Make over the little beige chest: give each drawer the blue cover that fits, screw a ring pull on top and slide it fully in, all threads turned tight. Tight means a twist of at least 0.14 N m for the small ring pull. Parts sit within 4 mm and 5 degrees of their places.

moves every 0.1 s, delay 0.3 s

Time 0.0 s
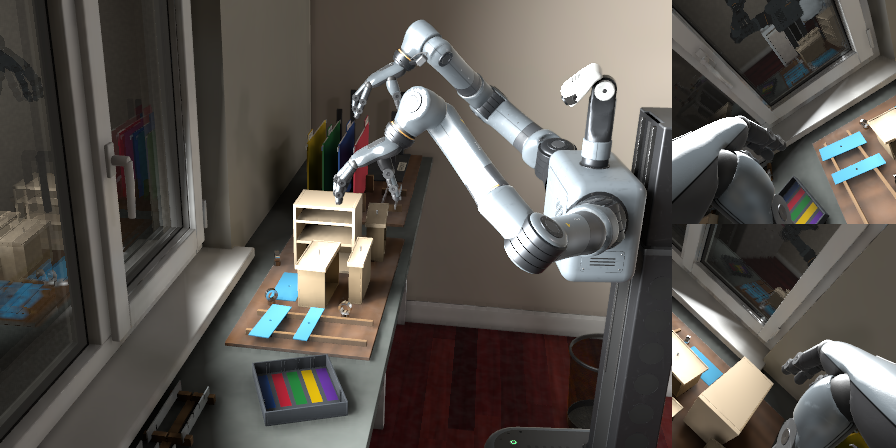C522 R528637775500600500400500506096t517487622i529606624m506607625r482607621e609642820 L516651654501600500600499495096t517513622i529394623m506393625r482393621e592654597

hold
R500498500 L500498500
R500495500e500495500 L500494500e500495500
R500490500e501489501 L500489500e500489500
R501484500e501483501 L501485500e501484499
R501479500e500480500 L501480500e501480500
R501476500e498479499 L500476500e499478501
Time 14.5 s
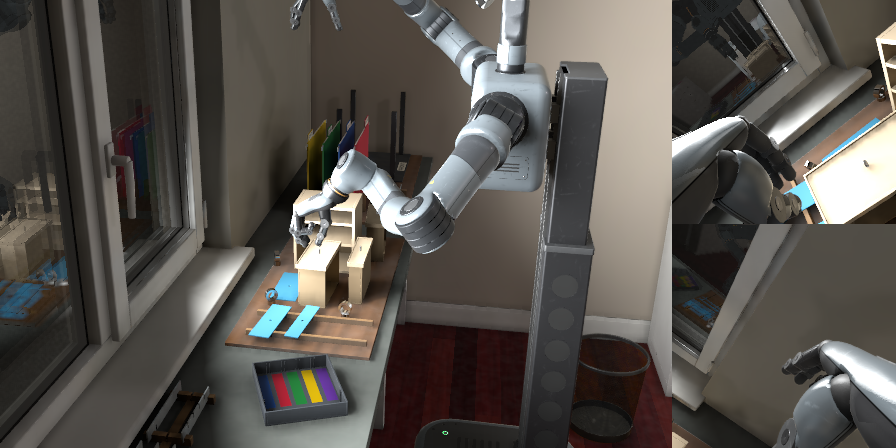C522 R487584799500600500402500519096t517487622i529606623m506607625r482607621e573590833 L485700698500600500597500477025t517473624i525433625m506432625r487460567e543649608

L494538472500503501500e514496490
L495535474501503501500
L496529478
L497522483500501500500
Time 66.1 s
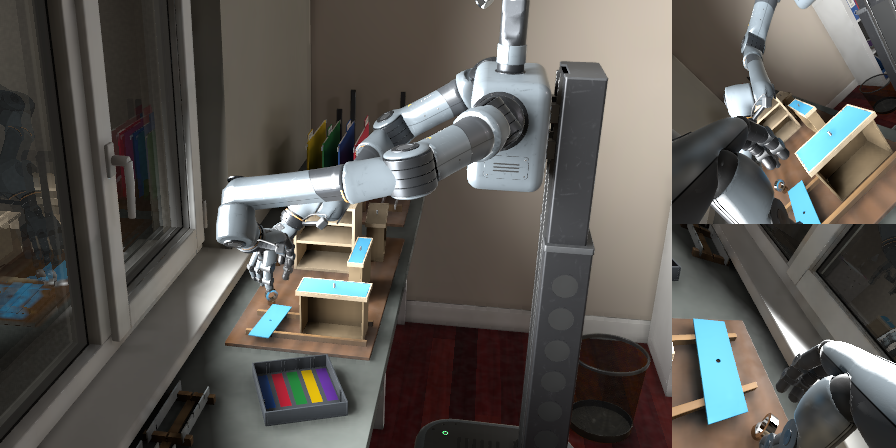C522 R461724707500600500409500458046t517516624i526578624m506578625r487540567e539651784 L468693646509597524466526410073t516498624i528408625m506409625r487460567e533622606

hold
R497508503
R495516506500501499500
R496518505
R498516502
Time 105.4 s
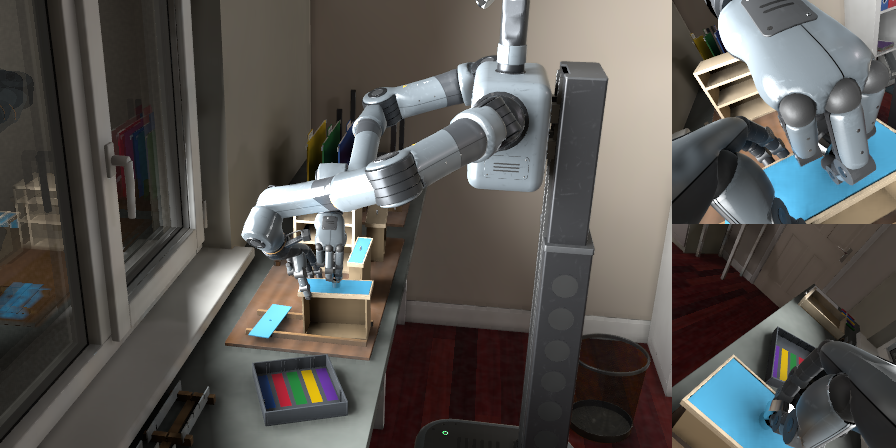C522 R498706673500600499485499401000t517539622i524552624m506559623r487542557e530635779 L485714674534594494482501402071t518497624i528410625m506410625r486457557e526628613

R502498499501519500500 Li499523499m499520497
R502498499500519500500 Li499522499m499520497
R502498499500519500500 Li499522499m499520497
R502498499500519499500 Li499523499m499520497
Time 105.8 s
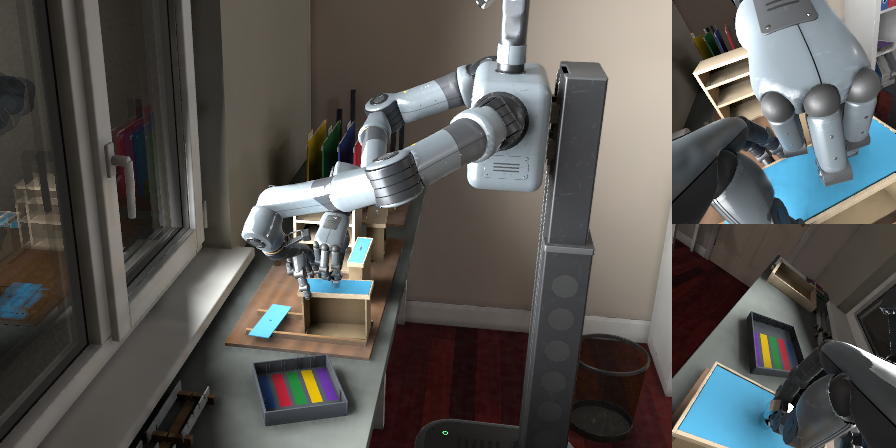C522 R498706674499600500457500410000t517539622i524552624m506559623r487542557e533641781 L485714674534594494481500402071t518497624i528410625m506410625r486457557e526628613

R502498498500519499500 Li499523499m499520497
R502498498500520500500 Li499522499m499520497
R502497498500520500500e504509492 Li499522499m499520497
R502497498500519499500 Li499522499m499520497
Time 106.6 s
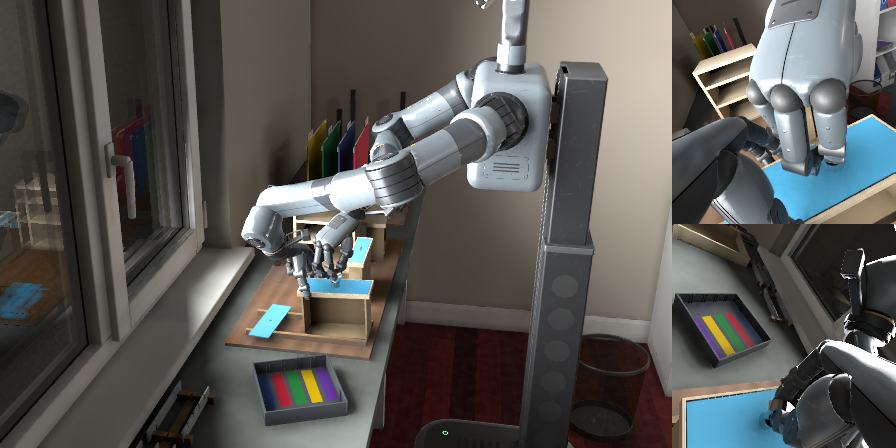C522 R498706674499600500416499445000t517540621i524552624m506559623r486542557e537652777 L485714674534594494481500402071t517497624i528410625m506410625r486457557e526628613

R502497498500519499500e503504484 Li499522499m499520497
R502497498500519500500 Li499522499m499520497
R502497498500519500500 Li499522499m499520497
R502497498500519499500e504503481 Li499522499m499520497
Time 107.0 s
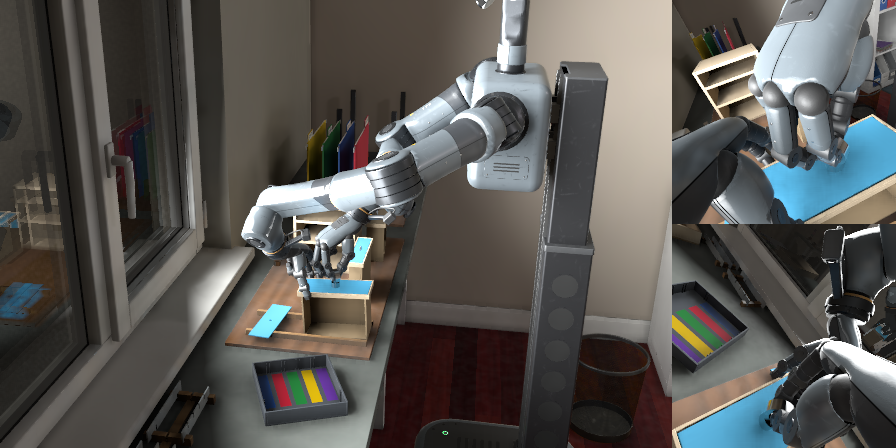C522 R498706674499600500403499475000t517540621i524552624m506559623r486543557e540656769 L485714674534594494481500402071t517497624i528410625m506410625r486457557e526628613

R502498498500519499500e498495482 Li499522499m499520497
R502498498500519499500e493487483 Li499522499m499520497
R502498498499519499500e491483482 Li499522499m499520497
R502498498499519500500e492482482 Li499522499m499520497
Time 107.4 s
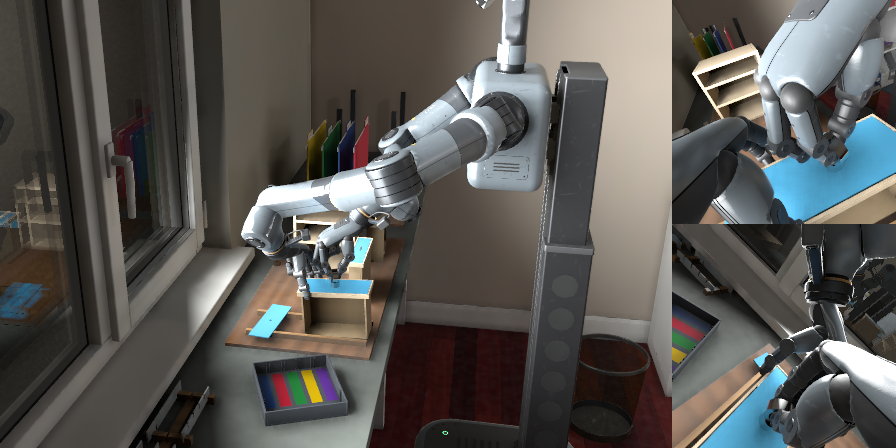C522 R498706674499600501400499500000t517540621i524552624m506559623r486543557e541658764 L485714674534594494481500402071t517497624i528410625m506410625r486457557e526628613

R502498498500519500500e494483481 Li499522499m499520497
R502498498500519499500t503523489i499485493m500488495e495483480 Li499522499m499520497
R502498498500519499500e496482480 Li499522499m499520497
R501498498499519499500e498484481 Li499522499m499520497
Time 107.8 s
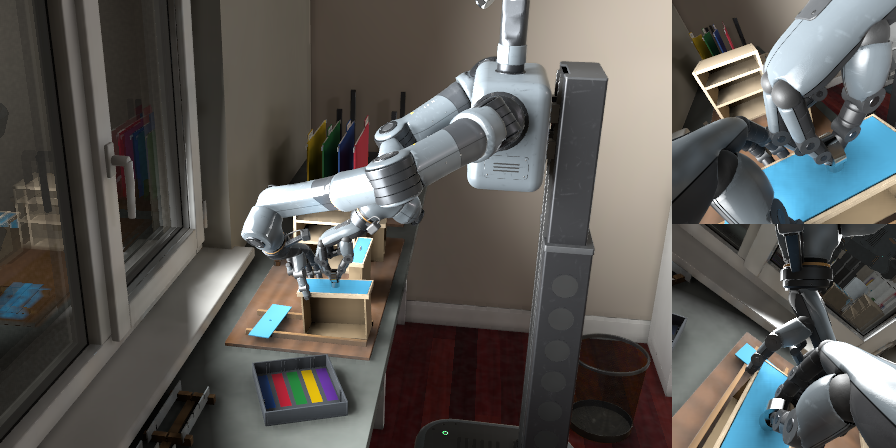C522 R498706674499600501405499532000t517540621i524552624m506558622r486543557e538650755 L485714674534594493481500402071t516497624i528410625m506410625r486457557e526628613

R501499498499519499500e499483480 Li499522499m499520497
R502499499500518499500e500484481 Li499522499m499520497
R502499498500512499500 Lt503460494i499522499m499520497
Li499522499m499520497
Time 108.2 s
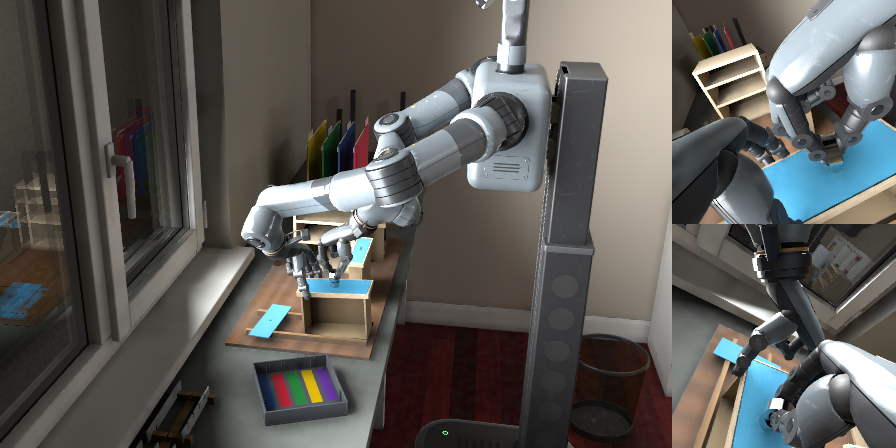C522 R498706674499600501416499555000t517540621i524551624m506559623r486543557e537644749 L485714674534594493481500402071t516497624i528410625m506410625r486457557e526628613

Li499522499m499520497
Li499522499m499520497
R501498498t502518492i499489495m500491495 Li499522499m499520497
R500497497t501506498i500496499m500497499e498494500 Li499522499m499520497
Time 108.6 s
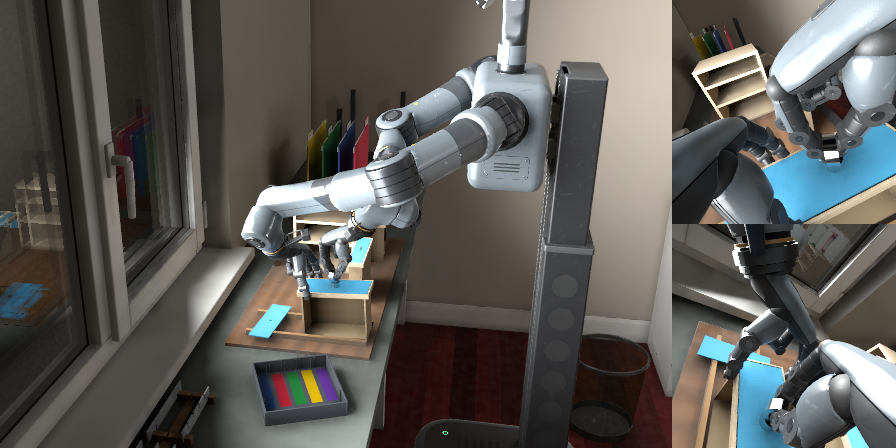C522 R498706674500600502425499566000t517540621i524551624m506559623r486543557e537641743 L485714674534594493481500402071t516497624i528410625m506410625r486457557e526628613

R500495496t500499500i500501500m500501500e497490499 Li499522499m499520497
R501495496t500499500i500501500m500501500e497490498
R503497496t500498500i500500499m500501500e498492498
R503498496t500498500i500500499m500501500
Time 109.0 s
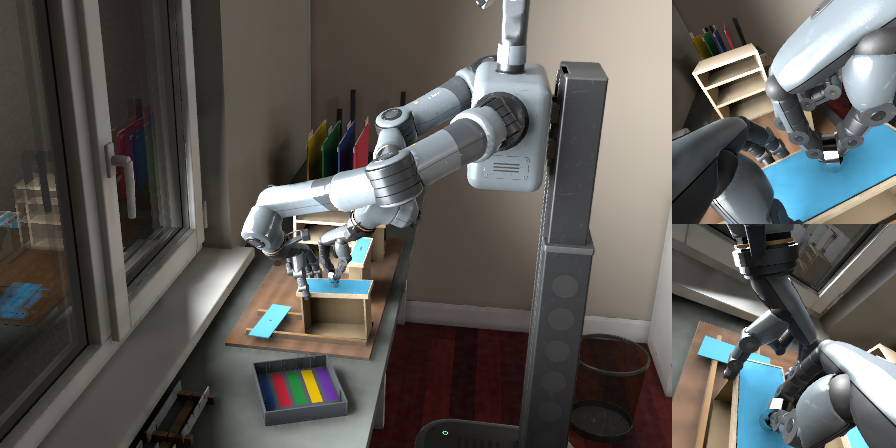C522 R498705673500600501425499566001t517539622i524554624m506560623r486543557e536639742 L485714674534594493481500402071t516497624i527410625m506410625r486457557e526628613

R503498496t500494500i500504499m500504499r500499501
Rt500487502i501514499m500511500r500499505
Rt500481502i502517499m500518500 Lt505460494i499521499m499520497
Rt500479502i502524498m500522500r500499505 Li499522499m499520497
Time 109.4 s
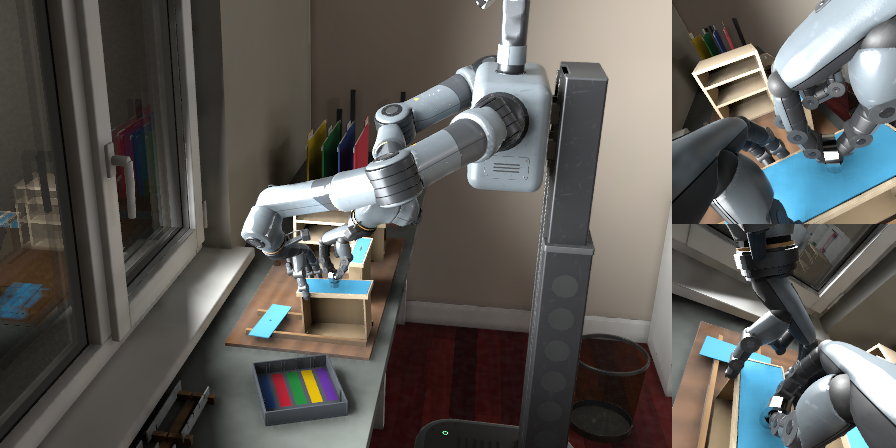C522 R499705672500600501425499566009t517536622i525559625m506565624r486543557e536637742 L485714674534594493481500402071t516497624i527410625m506410625r486457557e526628613

Rt500479501i502522500m500518500r500499505
Rt500480500i502518501m500515500r500499504
Rt500481499i501511501m500514500r500499503
Rt500483498i501510501m500515500
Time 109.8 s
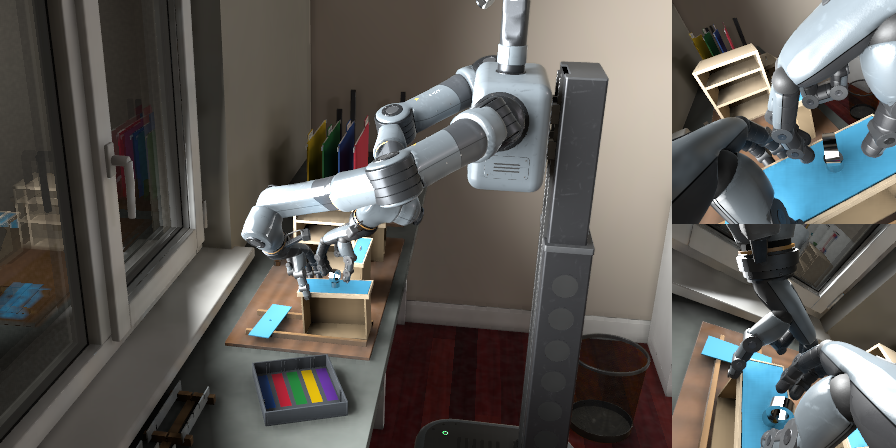C522 R499704672500600501425500566050t517516624i527581624m506585624r487542562e536637741 L485714674534594494481500402071t517497624i528410625m506410625r486457557e526628613

Rt500489499m500509500
Ri500504500m500503500
Ri500503499
R499500501500498500500t500507501i500499500m500498500
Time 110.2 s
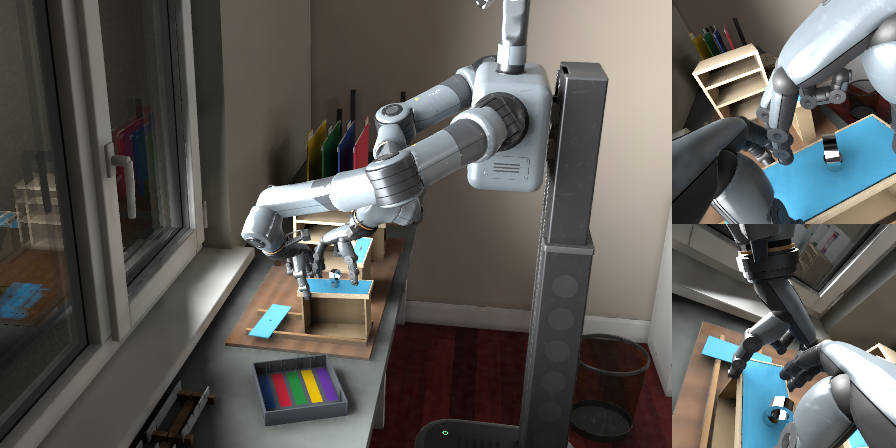C522 R499704672500600501425500566095t517491623i529601625m506604625r487540566e536637741 L485714674534594494481500402071t517497624i528410625m506410625r486457557e526628613

R497502503499488501500t500512501i499493500m500492500e491490512 L500502500500500502500t503460494i499522499m499520497
R496504504499478501500t500514501i499490500m500488500 L500502500500500503500
R497503504500474500500t500511500i499493499m500488500 L500502500500500503500
R499502502500473499500t500510500i499493499m500488500 L500502500500500503500
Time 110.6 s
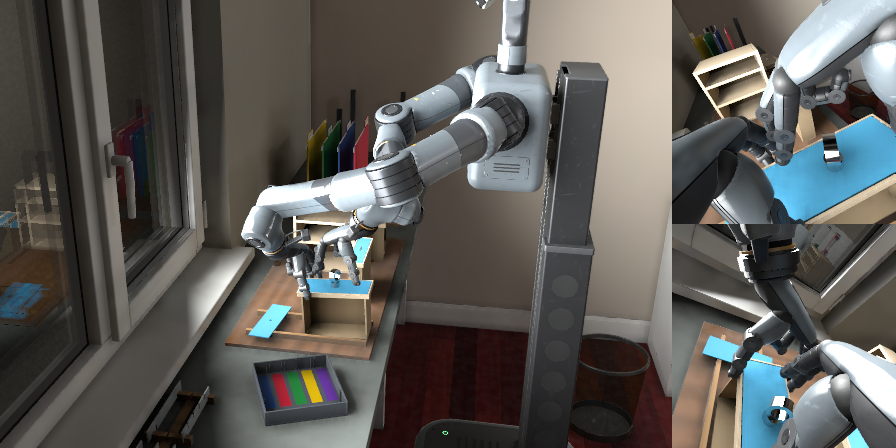C522 R499705672499600500420499560086t517496624i528598626m506600625r487540566e534635744 L485714674533594494481500402071t517497624i528410625m506410625r486457557e526628613

R499500501500473499500t500511500i499491500m500488500e491488524 L501502500500500503500i499522499m499520497
R499500500500473500500t500511500i499490500m500488500 Li499522499m499520497
R500500500499473500500t500509500i499490500m500493500 L499502500500500502500i499522499m499520497
R500500501499473499500t500501500i499491500m500495500e494489522 Li499522499m499520497
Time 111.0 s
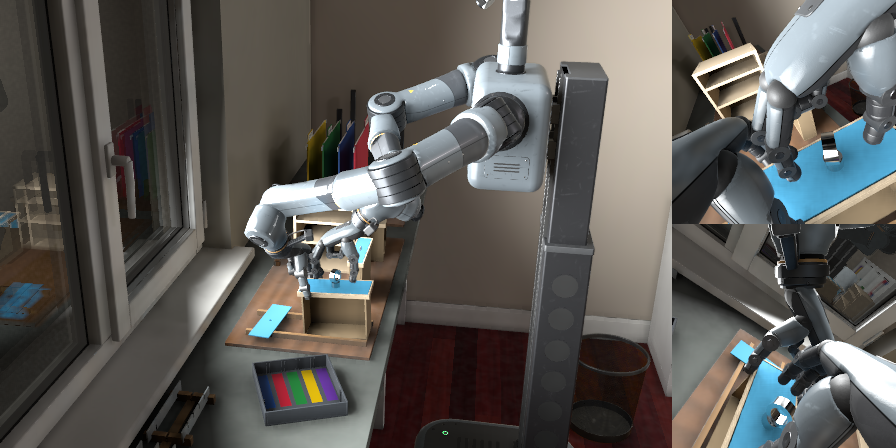C522 R499705673500600500403500524059t517510624i527587625m506584625r487540566e530631754 L485714674530595494481500402071t517497624i528410625m506410625r486457557e527627612

R499500501500474500500t500502500i500495500m500497500 Li499522499m499520497
R499501500500474500500t500501499i500498499m500498499 Li499522499m499520497
R500500500500474499500t500512498i500495499m500494498r500500499e497489518 Li499522499m499520497
R499500501500474499500t499500500i500499500m500499500r500500501 Lt502460494i499522499m499520497
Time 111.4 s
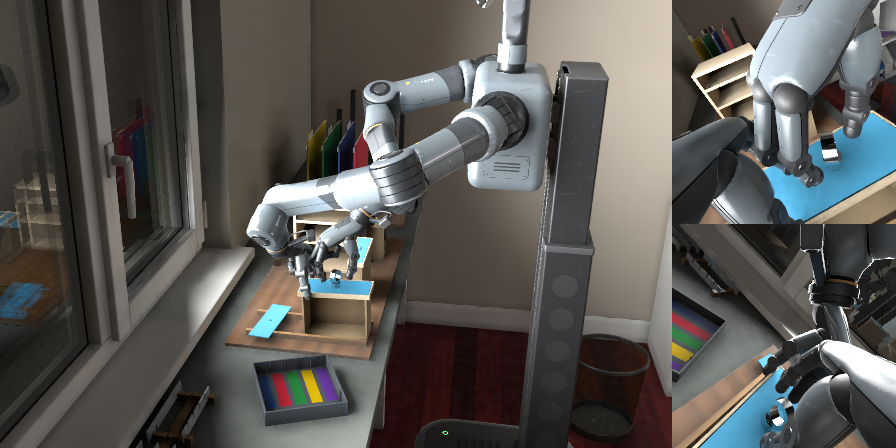C522 R499705673499600500401499483042t517517624i526575625m506576625r487540566e528626763 L485714674529596494481500402071t517497624i528410625m506410625r486457557e528627611

R499500500499474500500t500507499i500495500m500496500r500500499e498487514 Li499522499m499520497
R500501500499474500500t500496501i500501500m500502501r500500501 Li499522499m499520497
R500500500500474500500 Li499522499m499520497
R499500501500474499500i500503500 Li499522499m499520497
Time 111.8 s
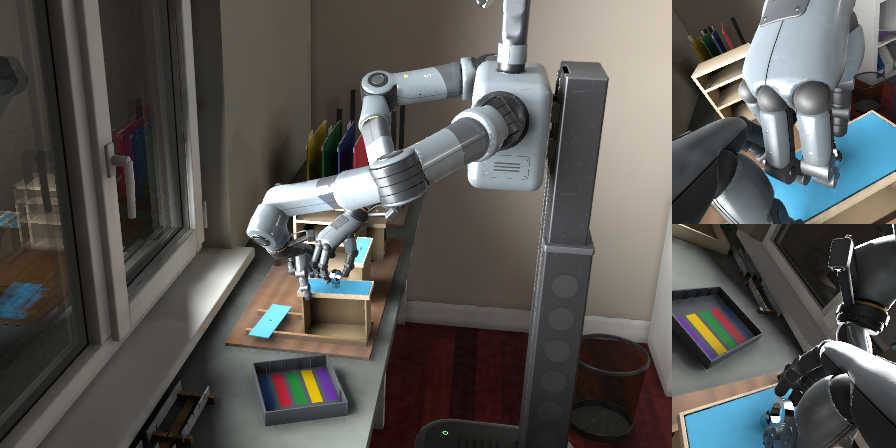C522 R499705673500600500416500446034t517522623i526572625m506572624r487540566e527621769 L485714674529596494481500402071t517497624i527410625m506410625r486457557e528627611

R499500501500473499500 Li499522499m499520497
R499501501500473500500e499474490 Li499522499m499520497e500502500
R500501500500474500500 Li499522499m499520497e498497501
R500501500500474499500 Li499522499m499520497
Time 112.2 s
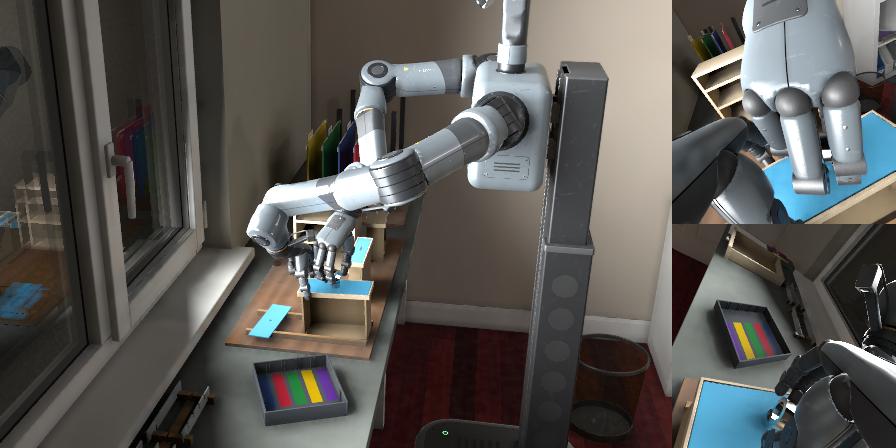C522 R499705673500600500440500420037t517520624i526574624m506574625r487540567e526616772 L485714674529596494481500402071t517497624i527410625m506410625r486457557e528627611

R500501500500474499500 L499502500i499522499m499519497
R499500500500474500500e514468450 Li499522499m499520497
R499499500500477500500 Li499522499m499520497
R500500501500487499500 Li499522499m499520497
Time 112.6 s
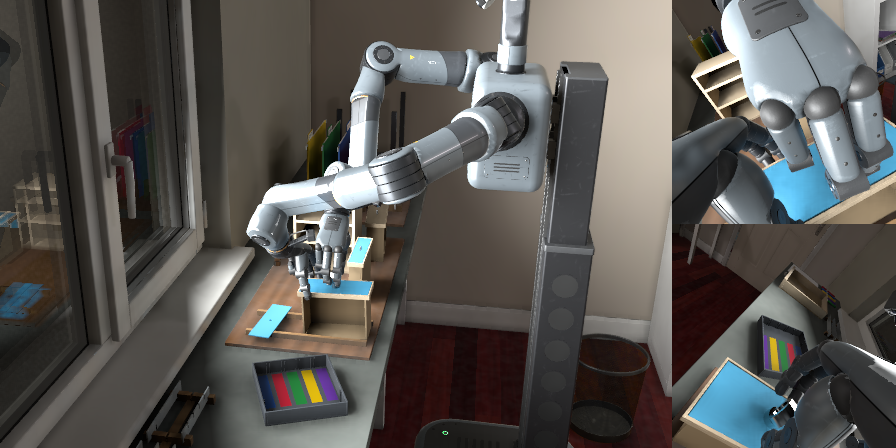C522 R499706673500600500481500402038t517519624i526574625m506574625r487540567e528598757 L485714674529596494481500402071t517497624i527410625m506410625r486457557e527626612

R500501501500496499500 Li499522499m499520497
R500501501 Li499522499m499520497
Li499522499m499520497
Li499521499m499519497
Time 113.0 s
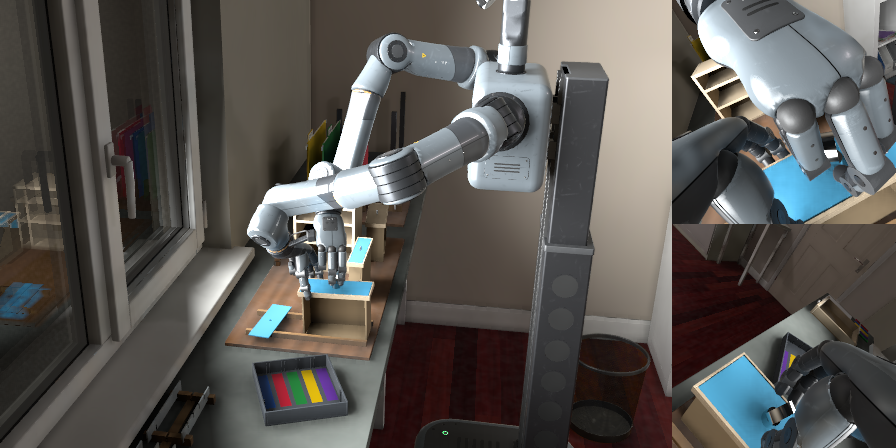C522 R499705673500600500503500400038t517519624i526574625m506574625r487540567e531594747 L485714674529596494481500402071t517497624i527410625m506410625r486457557e527626612

L499502500i499522499m499520497
R500500500500498500500e499502502 L500502499i499522499m499520497
R500500500500497500500e499502503 L502503498499499500500i499522499m499520497
R500500500500497499500e499503501 Li499522499m499520497
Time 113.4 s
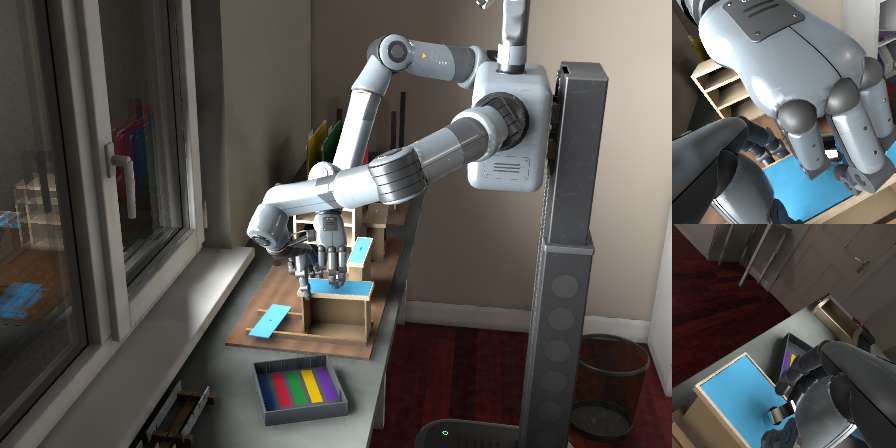C522 R499705673500600500503500400038t517519624i526574625m506574625r487540567e531594747 L485714674529596494481500402071t517497624i527410625m506410625r486457557e527626612

R500501500500496499500 Li499522499m499520497
R499501500500496500500 Li499522499m499520497
R499501500500496500500e500502501 Li499522499m499520497
R499500500500496500500e499503503 Lt503460494i499522499m499520497
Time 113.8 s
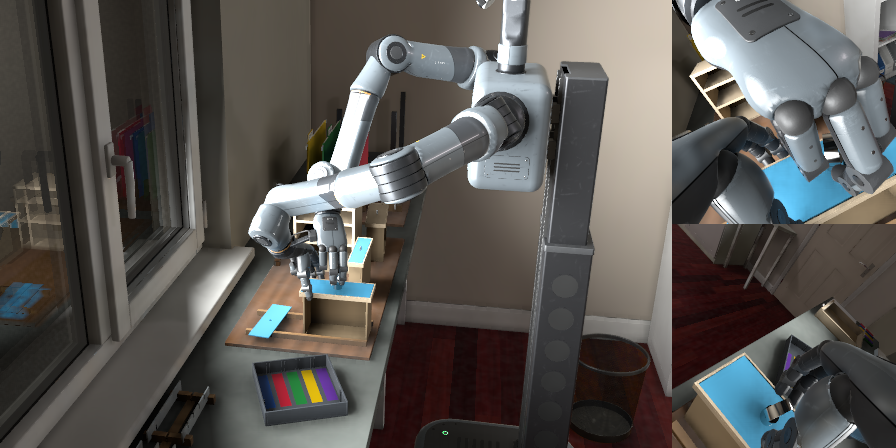C522 R499705673500600500507500400038t517519624i526574625m506574625r487540567e531595748 L486714674529596494481499402071t517497624i527410625m506410625r486457557e528626611

R499500500500496500500e498505502 Li499522499m499520497
R500500499500496500500e498505501 Li499522499m499520497
R500500499500497500500 Li499522499m499520497
R500500500500497500500 Li499522499m499520497
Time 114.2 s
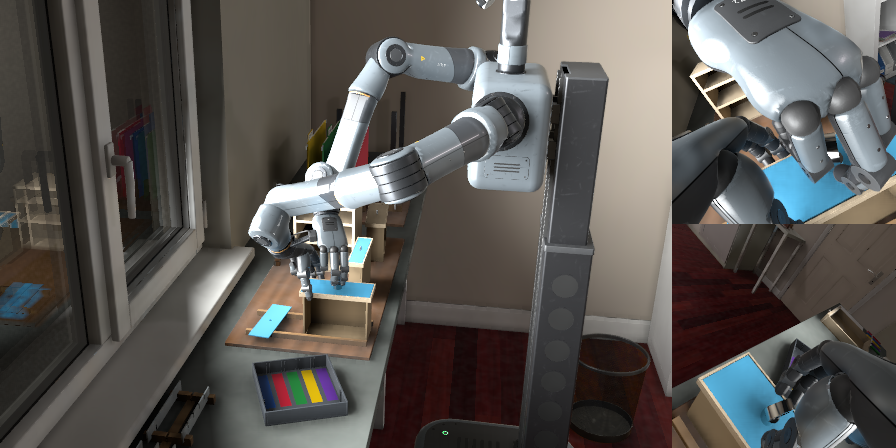C522 R499705673500600500514500401038t517519624i526574625m506574625r487540567e530597748 L486714674529596494481500402071t517497624i527410625m506410625r486457557e528626611

R500501500500496499500e499505502 Li499522499m499520497
R499501500500496499500 Li499522499m499520497
R499500500500496500500 Lt504460494i499522499m499520497
R500500499500496500500e499504502 Li499522499m499520497
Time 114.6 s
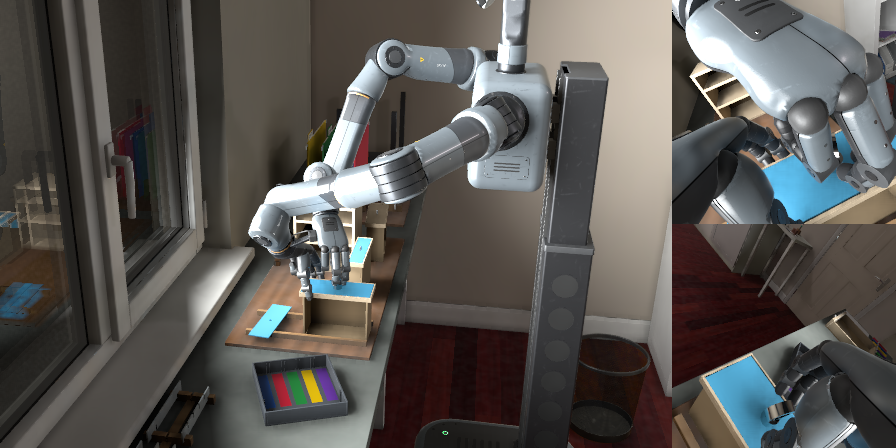C522 R499705673500600500519500402038t517519624i526574625m506574625r487540567e530598748 L486714674529596494481500402071t517497624i527410625m506410625r486457557e528626611

R500500499500496500500 Li499522499m499520497
R499500500500497500500 Li499522499m499520497
R499500500500497500500e499504502 Li499522499m499520497
R500501499500496500500e498507503 Li499522499m499520497
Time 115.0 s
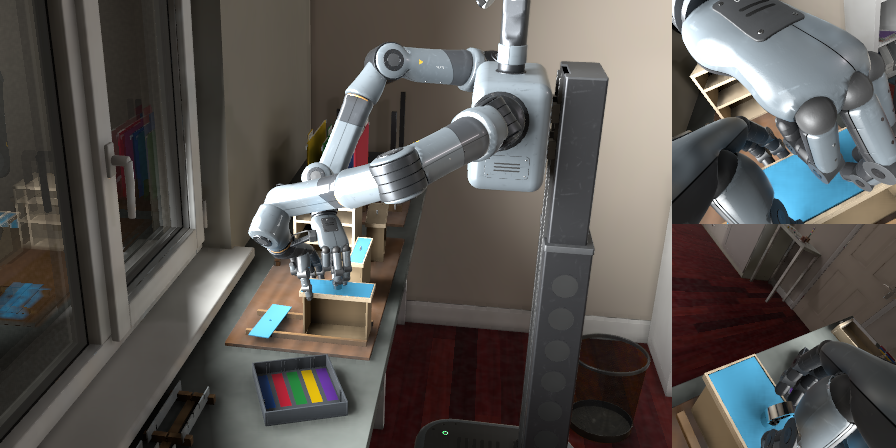C522 R499705673500600500526500403038t517519624i526574625m506574625r487540567e530600749 L486714674529596494481500402071t517497624i527410625m506410625r486457557e528626611

R500501499500496500500e499506502 Li499522499m499520497
R499500500500496500500e499505501 Li499522499m499520497
R500500500500496499500e499506501 Li499522499m499520497
R499500500500496500500 Li499522499m499520497
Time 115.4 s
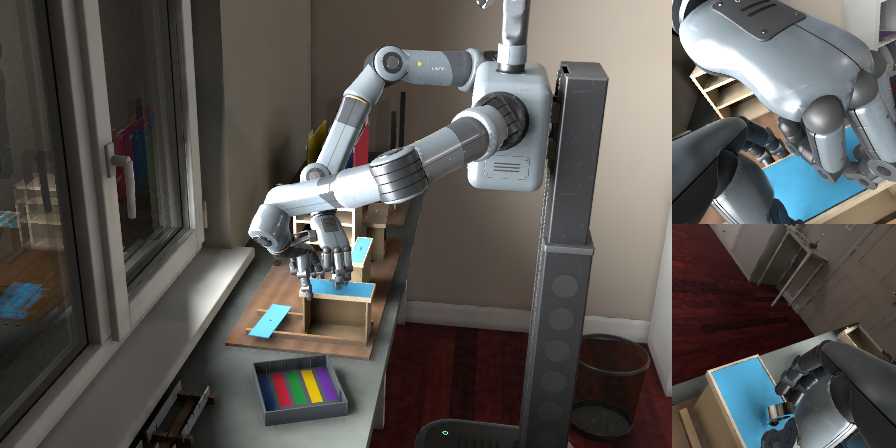C522 R499705673500600500531500405038t517519624i526574625m506574625r487540567e529602749 L486714674529596494481500402071t517497624i527410625m506410625r486457557e528626611

R500501500500496500500 Li499522499m499520497
R499500499500497500500e499505501 Li499522499m499520497
R500500499500497499500e499506503 Li499522499m499520497
R500500500500496500500e499506503 Li499522499m499520497
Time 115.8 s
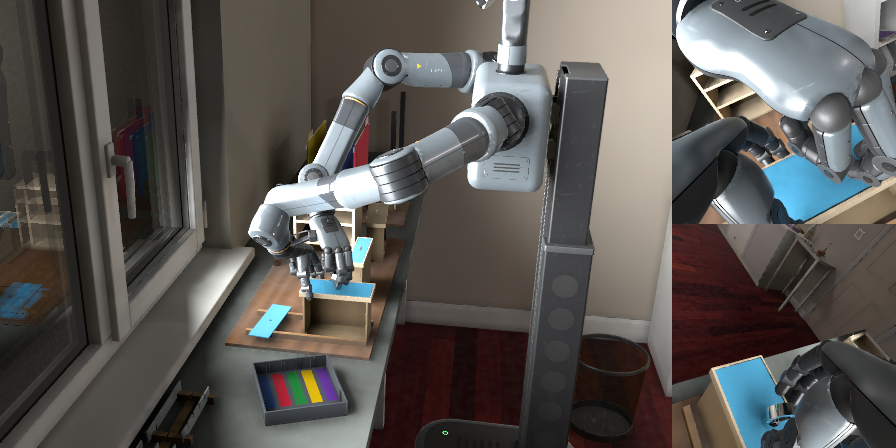C522 R499705673500600500537500407038t517519624i526574625m506574625r487540567e529604749 L486714674529596494481500402071t517497624i528410625m506410625r486457557e528626611

R501501500500496500500 Li499522499m499520497
R499500500500496500500 Li499522499m499520497
R499500499500496500500e500505501 Li499522499m499520497
R500501499500496500500e499508503 Li499522499m499520497
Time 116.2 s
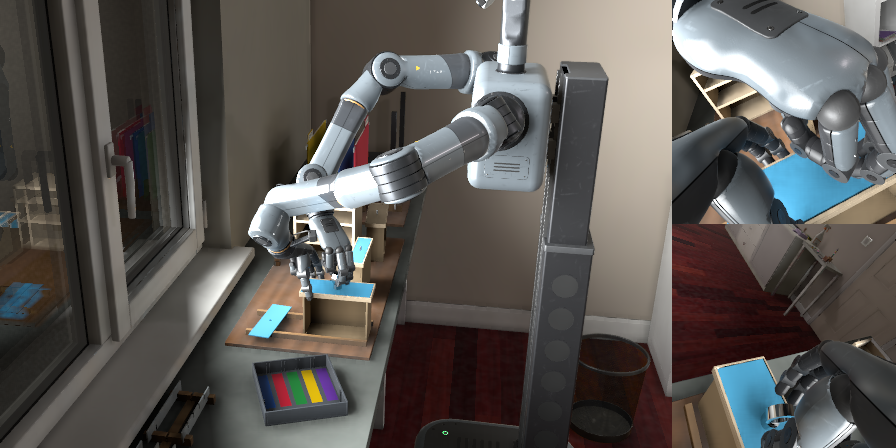C522 R500705673500600500541500409038t517519624i526574625m506574625r487540567e529606750 L486714674529596494481500402071t517497624i527410625m506410625r486457557e528626611

R499500500500497500500 Li499522499m499520497
R500500500500497499500 Li499522499m499520497
R500500500500496499500e499507501 Li500522499m499520497
R500500499500496500500e499507501 Li500522499m499520497
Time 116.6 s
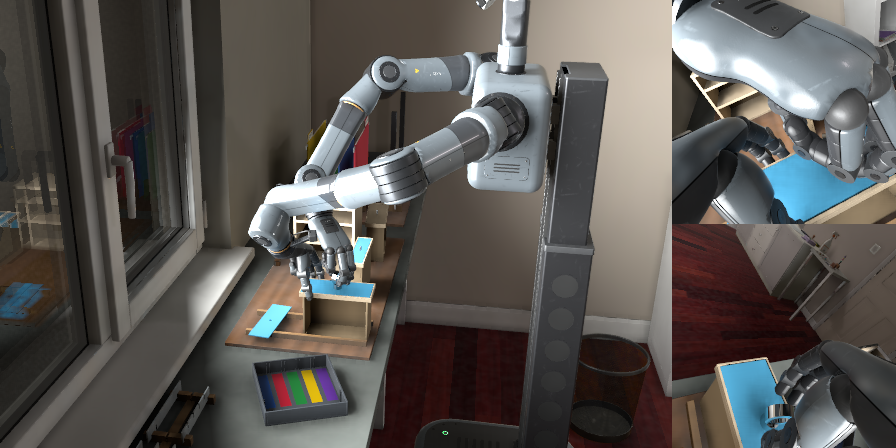C522 R500705673500600500547500412038t517519624i526574625m506574625r487540567e528609750 L486714674529596494481500402071t517497624i528410625m506410625r486457557e528626611

R499500500500496500500e499506499 Li500522499m499520497
R500500500500496500500e499506499 Li500522499m499520497
R500500499500497500500e499506499 Li500522499m499520497
R500501499500496500500e500508499 Lt503460494i500522499m499520497
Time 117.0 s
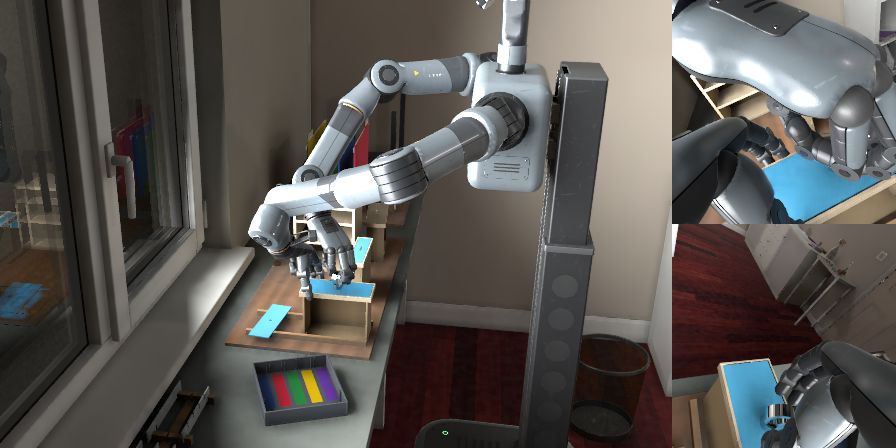C522 R500705672500600500551500414038t517519624i526574625m506574625r487540567e528611750 L486714674529596494481500402071t517497624i528410625m506410625r486457557e528626611

R499500500500496500500e500507500 Li500522499m499520497
R499500500500496500500e500507499 Li500522499m499520497
R500501500500497500500 Li500522499m499520497
R500500499500497500500 Li500522499m499520497
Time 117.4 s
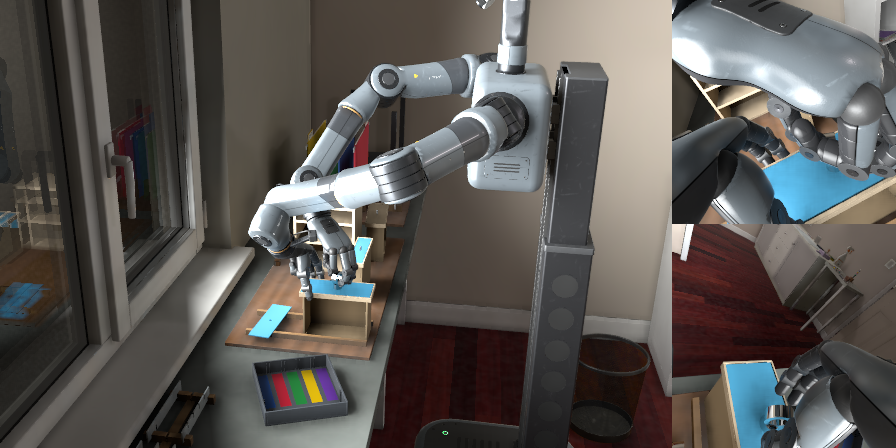C522 R500705672500600500556500417038t517519624i526574625m506574625r487540567e528614750 L486714674529596494481500402071t517497624i528410625m506410625r486457557e528626611

R500500499500496500500e501507499 Li500522499m499520497
R500500500500496499500e501509500 Li500522499m499520497
R499500500500496500500e501507499 Li500522499m499520497
R500500499500496500500e502506499 Li500522499m499520497
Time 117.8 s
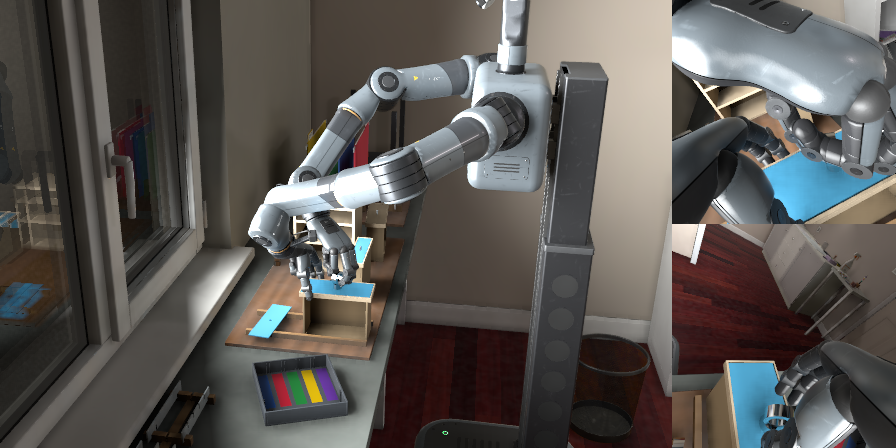C522 R500705672500600500561500421038t517519624i526574625m506574625r487540567e529617750 L486714674529596494481500402071t517497624i528410625m506410625r486457557e528626611

R500500499500496500500 Li500522499m499520497
R500501500500496500500 Li500522499m499520497
R500501500500497500500 Li500522499m499520497
R499500500500498500500e501505500 Li500522499m499520497
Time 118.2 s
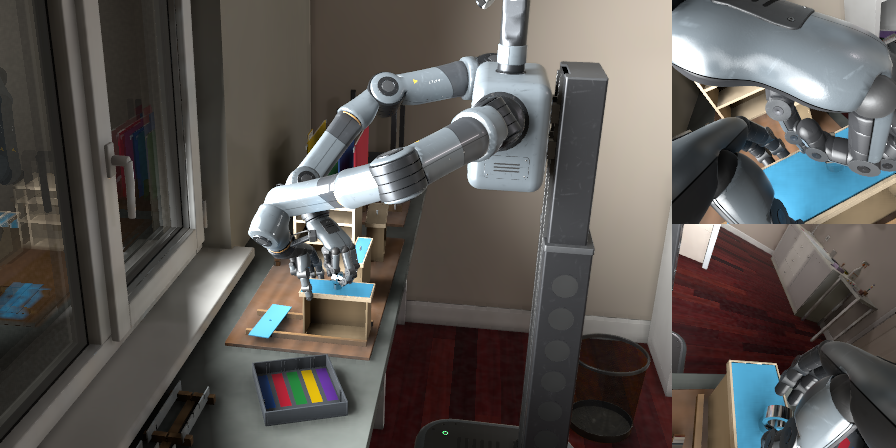C522 R500705672500600500566500425038t517519624i526574625m506574625r487540567e529620749 L486714674529596494481500402071t517497624i528410625m506410625r486457557e528626611

R499500500 Li500522499m499520497
Li500522499m499520497
Li500522499m499520497
Rt500505500i500498500m500497500 Li500522499m499520497
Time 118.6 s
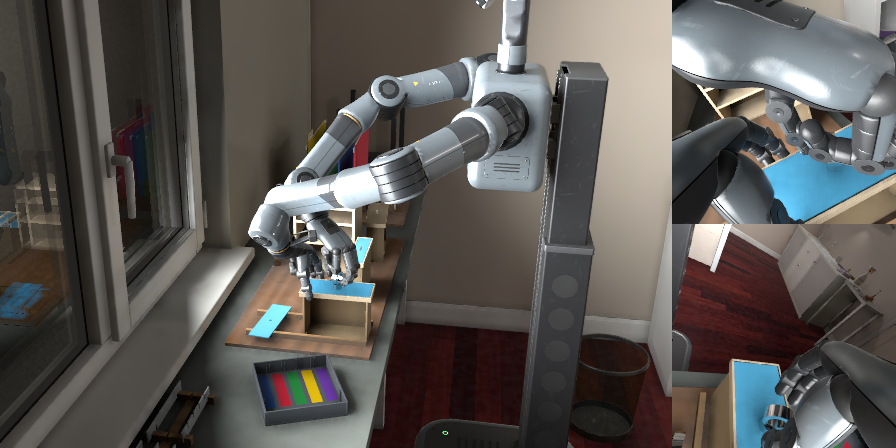C522 R500705672500600500569500427038t517519624i526574625m506574625r487540567e530621748 L486714674529596494481500402071t517497624i528410625m506410625r486457557e528626611

R499499502t500507500i500496500m500495500 Li500522499m499520497
R498498504i500496500m500495500 Li500522499m499520497
R498499503500499500500t500506500i500496500m500495500 Li500522499m499520497
Rt500505500i500496500m500495500 Li500522499m499520497
Rt500505500i500496500m500495500 Li500522499m499520497
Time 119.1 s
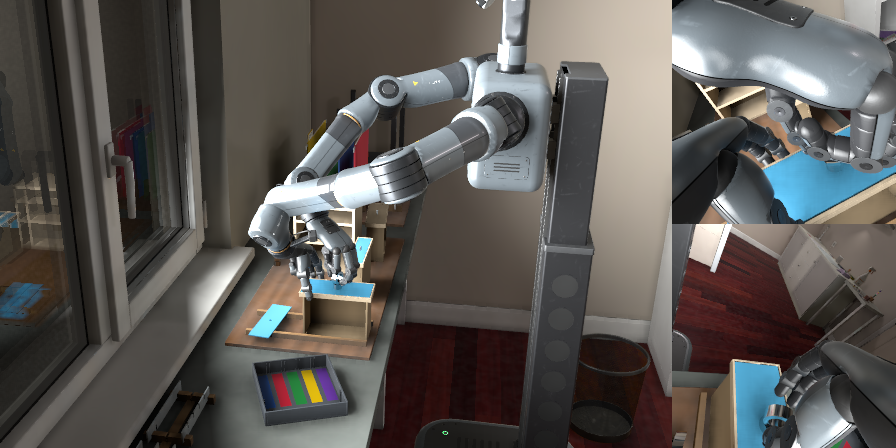C522 R500705673500600500568500427028t517525624i526571625m506569625r487540567e529621749 L486714674529596494481500402071t517497624i528410625m506410625r486457557e528626611

Rt500505500i500496500m500495500 Li500522499m499520497
Rt500505500i500496500m500495500 Li500522499m499520497
Rt500505500i500495500m500495500 Li500522499m499520497
Rt500506500i500495500m500499500 Li500522499m499520497
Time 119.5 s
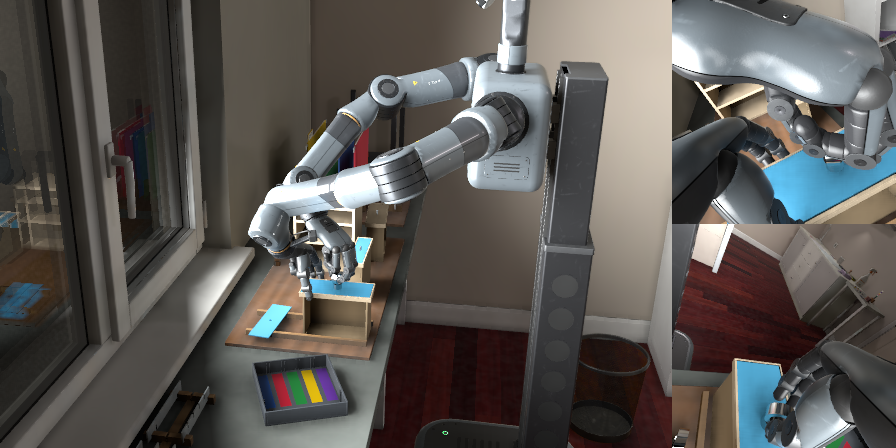C522 R500705673500600500569500428017t517531624i525566625m506563625r487540567e529621749 L486714674529596494481500402071t517497624i528410625m506410625r486457557e528626611

R499500500t500506499i500495500 Li500522499m499520497
Rt500500499i500495500m500501499 Li500522499m499520497
Ri500495500 Li500522499m499520497
Rt500508498i500498499m500496499 Li500522499m499520497
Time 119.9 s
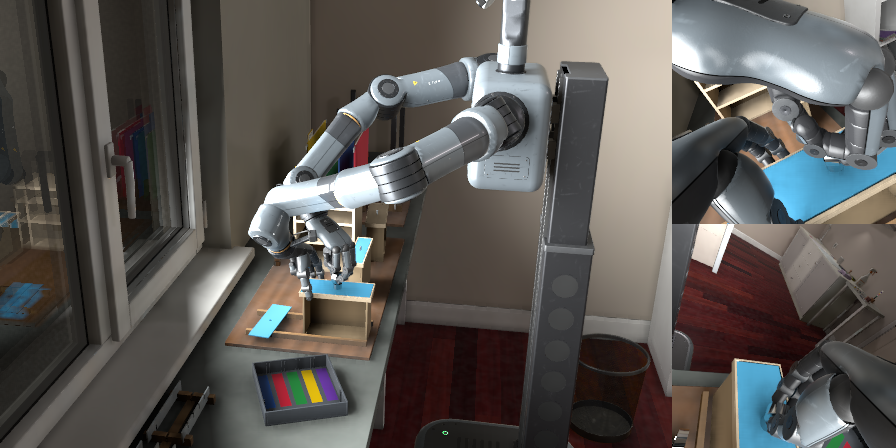C522 R500705673500600500569500428009t517535624i525561625m506562625r487540567e529621749 L486714674529596494481500402071t517497624i528410625m506410625r486457557e528626611

Rt502521493i499493497m500490497r500500497 Li500522499m499520497
Rt504532486i499487494m500485494 Li500522499m499520497
Rt505533484i499484493m500485492r500500497 Li500522499m499520497
Rr500500497 Li500522499m499520497
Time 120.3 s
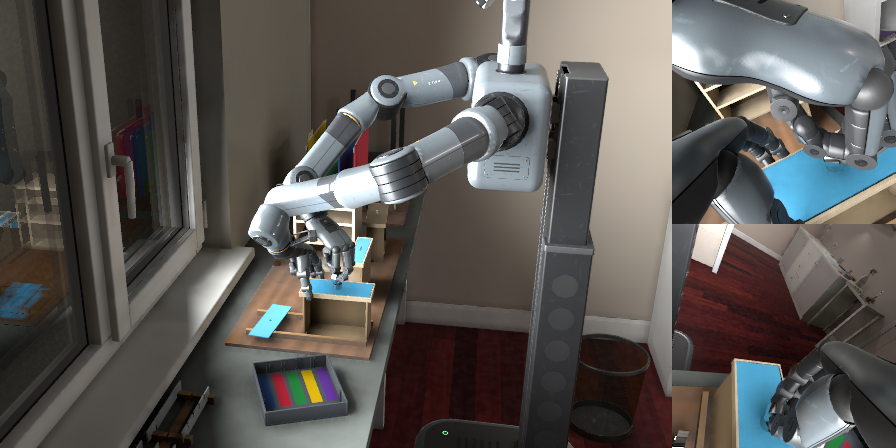C522 R500705673500600500569500428005t516538623i525559625m506560624r487540566e529621749 L486714674529596494481500402071t517497624i528410625m506410625r486457557e528626611

Rt505531485r500500497 Lt502460494i500522499m499520497
Rr500500497e500494498 Li500522499m499520497
R500499500500501500500t504525489i499488495m500489495r500500497 Li500522499m499520497
R500498500500507500500t504522491i499490496m500491496 Li500522499m499520497
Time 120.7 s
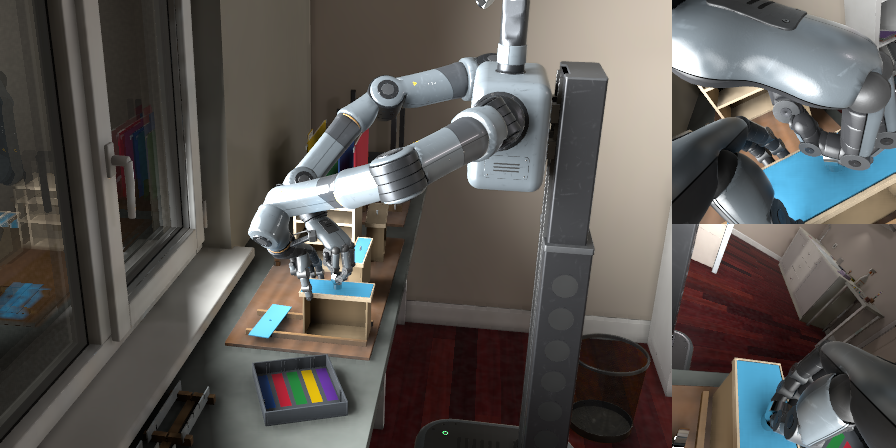C522 R500705673500600500569499428003t516539623i524558624m506559624r487540562e529621749 L486714674529596494481500402071t517497624i528410625m506410625r486457557e528626611

R500498500501515500500r500501497e496482512 Li500522499m499520497
R500499500501519500500t504524490i499489496m500490496 Li500522499m499520497
R500499500501519501500t505527488i499487495m500488495 Li500522499m499520497
R500499500500519501500t505530486i499485494m500486494r500501499 Li500522499m499520497
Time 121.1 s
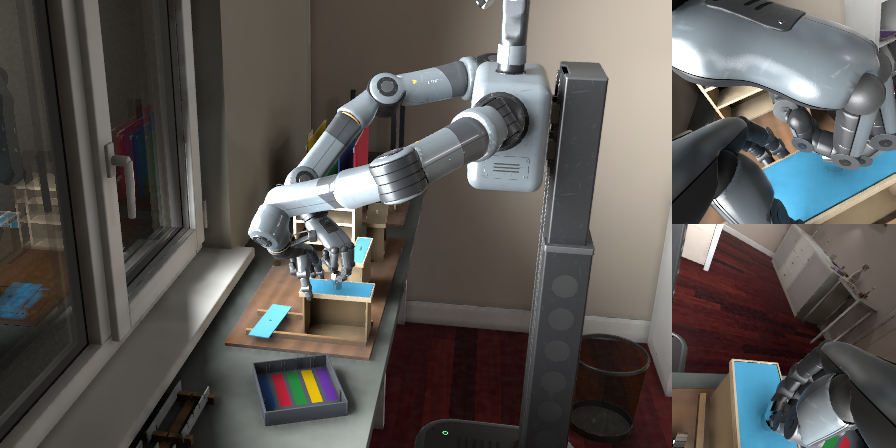C522 R500705673501600500560499420003t516539623i525558624m506559624r487541559e528617751 L486714674529596494482500402071t517497624i528410625m506410625r486457557e528626611

R500499500500519500500t505531485m500485493 Li500522499m499520497
R500498500500519500500r500501499 Li500522499m499520497
R500498500500519500500 Li500522499m499520497
R500498500501519500500 Li500522499m499520497
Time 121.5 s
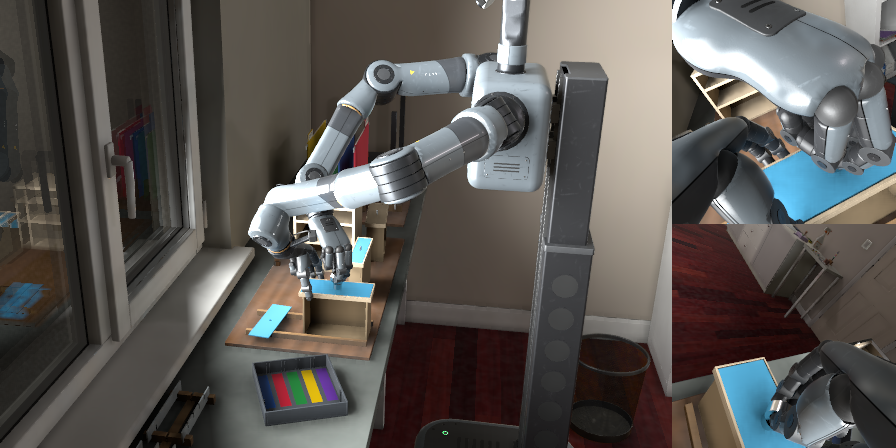C522 R500705673501600500535499406003t516540623i525558624m506559624r487542557e527612758 L486714674529596494482500402071t517497624i528410625m506410625r486457557e528626611

R501499500501519500500 Li500522499m499520497
R501499500501519501500 Li500522499m499520497
R500499500501518501500 Li500522499m499520497
R500499500501519500500 Li500522499m499520497
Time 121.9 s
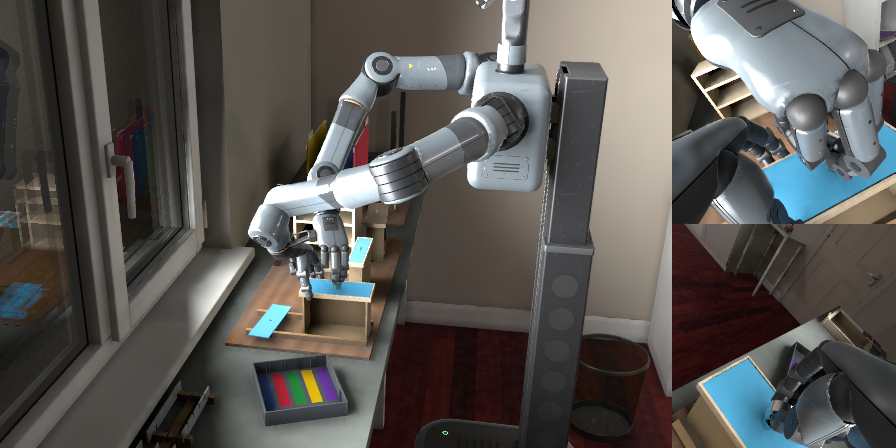C522 R500705673501600499506499400003t516540623i525558624m506559624r486542556e526607762 L486714674529596494482500402071t517497624i528410625m506410625r486457557e528626611

R500499500500519500500 Li500522499m499520497
R500499500500519500500 Li500522499m499520497
R500499500501519500500 Li500522499m499520497
R500499500501518500500 Li500522499m499520497
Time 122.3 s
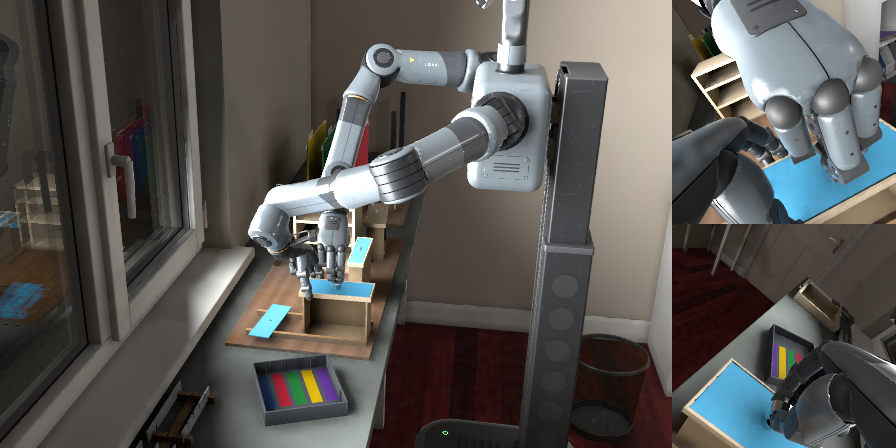C522 R500705673500600499478499403003t516540623i525558624m506560624r486542556e527603762 L486714674529596494482500402071t517497624i528410625m506410625r486457557e528626611

R500499500501518500500 Li500522499m499520497
R500499500501519500500 Li500522499m499520497
R500499500501519500500 Li500522499m499520497
R501499500501519500500t507530485i499484493m500484492 Li500522499m499520497
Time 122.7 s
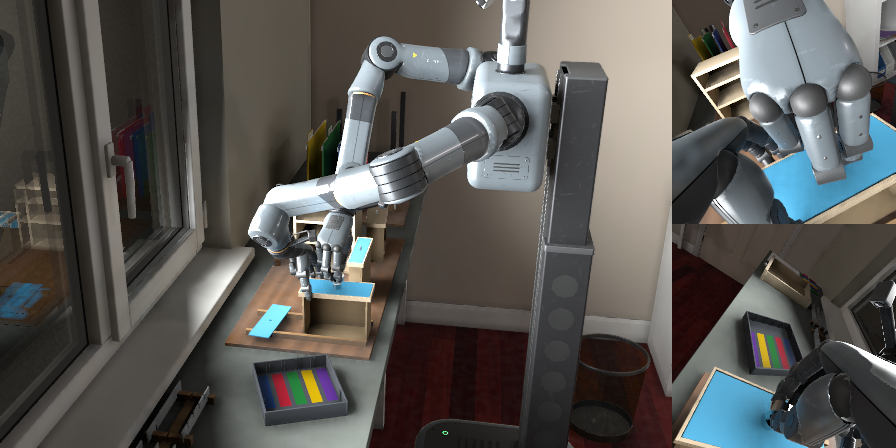C522 R500705673500600499451499413003t516540623i525558624m506560624r486542556e528597758 L486714674529596494482500402071t517497624i528410625m506410625r486457557e528626611

R501499500501519499500e506491484 Li500522499m499520497
R500499500501519499500e503498490 Li500522499m499520497
R500499500501519500500e501502495 Li500522499m499520497
R501499500501519500500e498508500 Lt503459494i500522499m498520497
